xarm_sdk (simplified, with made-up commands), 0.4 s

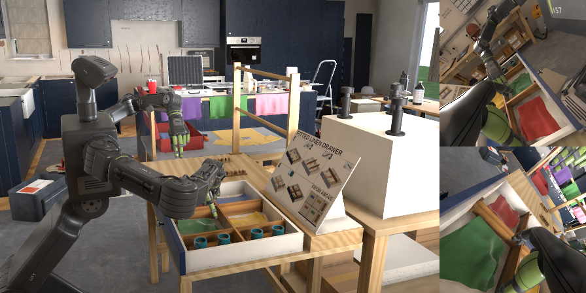R 408 -156 103, 21 2 -98, 6 100 3, 94, tips 14 -8 124, 24 102 125, 6 101 126, -10 41 66, -21 39 60. L 358 114 250, 0 -2 -100, 6 100 -2, 96, tips 15 12 123, 24 -106 124, 7 -106 126, -10 -40 66, -21 -39 59. Base. Camera -47 -1365 717, 36 89 -28, 93 -38 0
right.set_servo_cartesian([408.5, -155.5, 103.1, 178.3, 12.1, 176.0])
right.set_gripper_position(836)
right.move_thumb(14.5, -8.1, 124.1)
right.move_index(23.8, 101.5, 125.4)
right.move_middle(6.2, 101.1, 125.6)
right.move_ring(-9.7, 40.8, 66.1)
right.move_little(-21.3, 38.8, 59.7)
left.set_servo_cartesian([357.9, 114.4, 250.1, -178.7, 0.0, 176.3])
left.set_gripper_position(850)
left.move_thumb(14.9, 12.4, 122.9)
left.move_index(23.9, -105.8, 124.1)
left.move_middle(6.7, -105.9, 125.5)
left.move_ring(-10.1, -40.1, 65.6)
left.move_little(-21.2, -39.2, 59.3)
base.move(0.0, 0.0, 0.0)

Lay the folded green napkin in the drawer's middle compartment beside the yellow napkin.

right.set_servo_cartesian([408.5, -155.6, 103.2, 178.2, 12.1, 176.0])
right.set_gripper_position(837)
right.move_thumb(14.6, -8.2, 124.0)
right.move_index(23.7, 101.5, 125.4)
right.move_middle(6.1, 101.4, 125.5)
right.move_ring(-9.7, 40.8, 66.2)
right.move_little(-20.7, 39.0, 59.2)
left.set_servo_cartesian([360.0, 121.5, 252.4, -178.9, -0.1, 176.4])
left.move_thumb(14.8, 12.2, 122.7)
left.move_index(24.0, -106.0, 124.1)
left.move_middle(6.7, -106.1, 125.5)
left.move_ring(-10.2, -40.1, 65.7)
left.move_little(-20.8, -39.2, 59.3)
base.move(-0.1, -0.1, 0.0)
